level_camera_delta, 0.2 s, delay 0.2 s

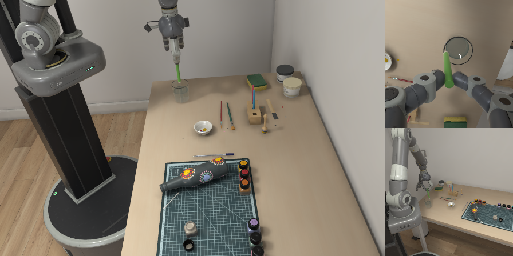R -127 665 1226, 0 100 0, -13 0 99, 7, tips 0 -16 176, 30 99 175, 0 14 178, -30 99 175. Camera 893, -6 65 76, 100 9 0

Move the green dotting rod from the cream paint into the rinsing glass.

R499506516501500500493t500508497i500500500m500488496r500500500
